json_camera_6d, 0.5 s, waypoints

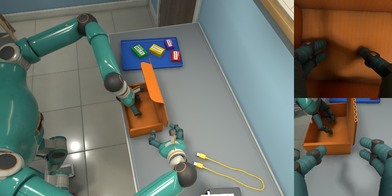R 61 125 953, -22 -43 88, 97 -19 15, 56, tips 0 -37 146, 12 36 147, -12 37 147. L -42 35 1143, 35 39 85, 24 84 -49, 56, tips 0 37 145, 12 -36 147, -12 -36 146. Base. Camera 991, 1 -56 -83
{"right": {"position": [0.061, 0.125, 0.953], "rotation": [-0.099, -0.884, -0.456, 0.971, -0.186, 0.148], "gripper": 0.056, "thumb": [0.000, -0.037, 0.146], "index": [0.012, 0.036, 0.147], "middle": [-0.012, 0.037, 0.147]}, "left": {"position": [-0.042, 0.035, 1.143], "rotation": [0.906, -0.375, -0.198, 0.241, 0.839, -0.489], "gripper": 0.056, "thumb": [0.000, 0.037, 0.145], "index": [0.012, -0.036, 0.147], "middle": [-0.012, -0.036, 0.146]}, "base": [0.000, 0.000, 0.000]}

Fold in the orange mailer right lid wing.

{"right": {"position": [0.011, 0.108, 0.964], "rotation": [-0.074, -0.890, -0.450, 0.974, -0.161, 0.159], "gripper": 0.056, "thumb": [0.000, -0.037, 0.145], "index": [0.012, 0.036, 0.147], "middle": [-0.012, 0.036, 0.146]}, "left": {"position": [-0.044, 0.042, 1.152], "rotation": [0.912, -0.362, -0.192, 0.230, 0.841, -0.490], "gripper": 0.053, "thumb": [0.000, 0.035, 0.145], "index": [0.012, -0.036, 0.147], "middle": [-0.012, -0.033, 0.147]}, "base": [0.000, 0.001, 0.000]}
